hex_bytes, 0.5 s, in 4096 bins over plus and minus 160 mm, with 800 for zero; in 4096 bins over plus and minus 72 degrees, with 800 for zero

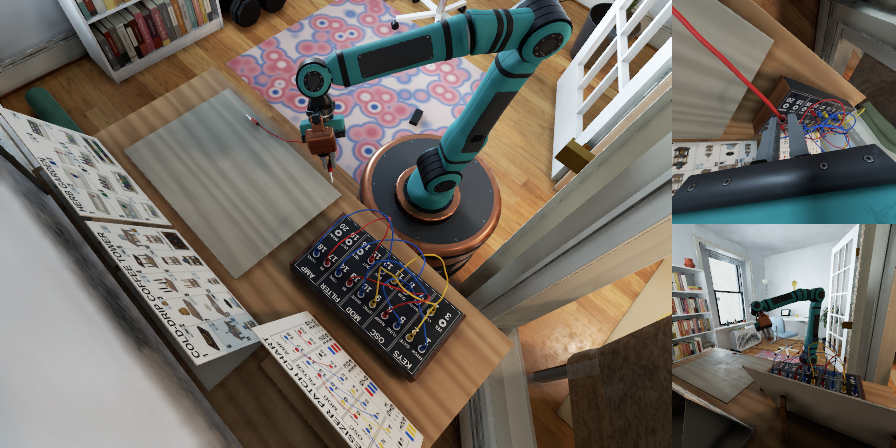R 38 916 635, 21 82 -54, 97 -22 5, 12. Base. Camera 1113, 5 89 44, 100 -6 0

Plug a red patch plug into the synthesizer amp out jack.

647A0582C91E787D04FF3800800800
